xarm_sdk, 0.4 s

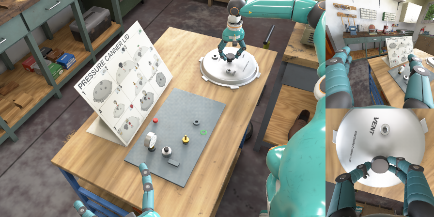R 454 -554 922, -1 -1 -100, 90 43 -1, 35, tips 0 -27 145, 12 25 146, -12 26 146. L 451 288 1182, 88 -47 -7, -47 -88 2, 126, tips 0 75 145, 12 -74 147, -12 -74 147. Base. Camera 211 446 1709, 35 -56 -75, -88 -47 -7
right.set_servo_cartesian([453.5, -554.3, 922.1, -179.2, 0.1, 115.7])
right.set_gripper_position(239)
right.move_thumb(0.0, -27.3, 145.4)
right.move_index(11.5, 24.6, 146.1)
right.move_middle(-11.5, 25.9, 146.5)
left.set_servo_cartesian([450.7, 287.9, 1182.2, 161.6, -85.6, -9.7])
left.set_gripper_position(850)
left.move_thumb(0.0, 75.1, 145.4)
left.move_index(11.5, -74.1, 146.5)
left.move_middle(-11.5, -74.1, 146.5)
base.move(0.0, 0.0, 0.0)

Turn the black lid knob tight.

right.set_servo_cartesian([455.1, -556.2, 923.1, -179.2, 0.0, 117.3])
right.move_thumb(0.0, -28.5, 145.4)
right.move_index(11.5, 25.7, 146.1)
right.move_middle(-11.5, 26.9, 146.5)
left.set_servo_cartesian([450.7, 287.8, 1181.9, 160.7, -85.6, -8.8])
base.move(-0.1, 0.1, 0.0)
